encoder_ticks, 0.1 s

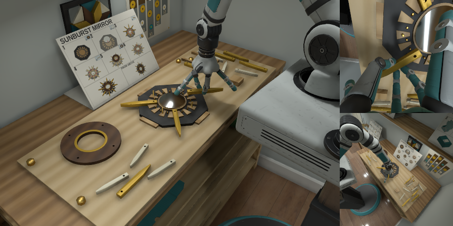R joints 14 41 117 0 22 24, 497 -108 82, 0 0 -100, 78 -62 0, 20, tips 0 -15 148, 113 -37 129, 10 16 149, -11 16 148, -113 -37 129. Torso joints 788. Base. Camera -91 704 743, 54 -57 -62, -72 -69 1
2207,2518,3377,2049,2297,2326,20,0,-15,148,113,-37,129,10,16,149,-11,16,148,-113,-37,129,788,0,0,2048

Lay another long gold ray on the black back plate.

2207,2523,3376,2050,2294,2326,4,0,-13,147,112,-37,130,10,14,148,-10,13,147,-113,-36,129,788,0,0,2048
